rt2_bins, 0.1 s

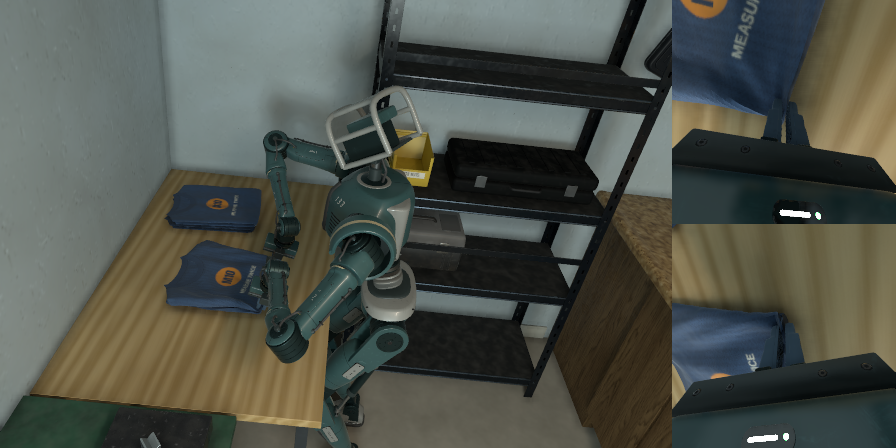R 321 -121 831, 23 -30 -93, -97 1 -24, 6. L 332 109 828, 24 -29 -93, -97 0 -25, 7. Base. Camera 151 1404 2025, -2 -83 -55, -99 -4 9

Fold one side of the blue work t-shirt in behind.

0 126 128 128 129 129 128 245 126 127 128 129 129 128 237 128 128 128
